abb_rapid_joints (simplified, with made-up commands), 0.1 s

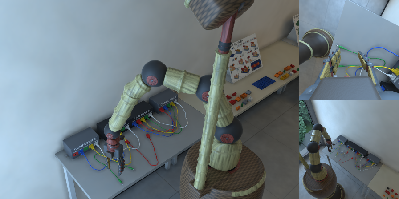R joints -42 28 42 86 0 23 -78, 429 362 83, 0 0 -100, 86 50 0, 62. Torso joints 344. Base. Camera -592 879 1423, 65 -46 -61, -57 -82 3
MoveAbsJ [-42.3,28.3,42.4,86.1,-0.1,22.7,-77.9], v10, fine, tool0;
g_MoveTo 62.3;
Set_torso [344.4];
Set_base [0.0,0.0,0.0];

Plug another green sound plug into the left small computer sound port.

MoveAbsJ [-42.7,28.3,42.7,86.4,-0.1,22.2,-87.0], v40, fine, tool0;
